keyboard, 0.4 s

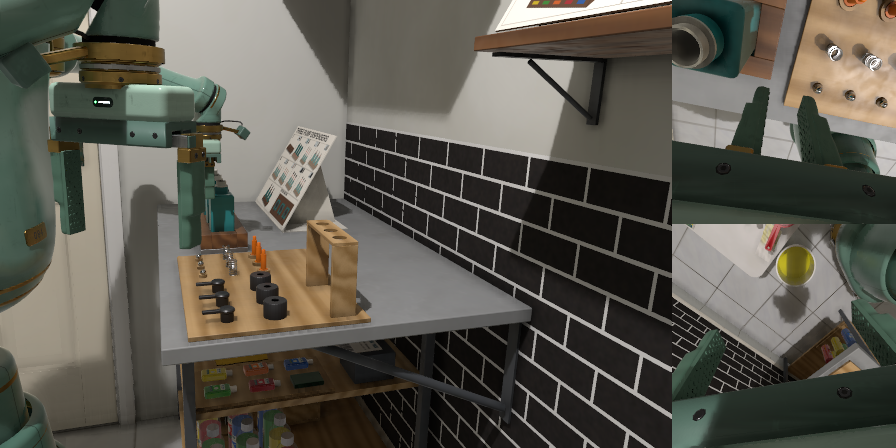R -178 118 460, -1 100 0, -96 0 29, 110. L -281 224 1203, 1 100 1, 31 0 -95, 26. Base. Camera 375, 1 23 97, 100 -3 0

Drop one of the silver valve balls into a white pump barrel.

L> a8 f70 s49
